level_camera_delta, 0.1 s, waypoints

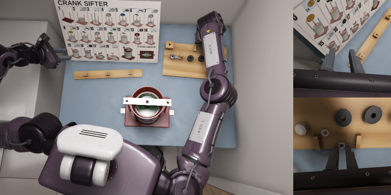R 263 1072 524, 0 99 14, -100 0 2, 14. L -349 984 436, 52 78 36, 58 -1 -82, 29. Base. Camera 1109, 0 97 24, 100 0 0

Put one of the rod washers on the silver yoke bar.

R454421458501475501486 L500499499500500500500 B500500500
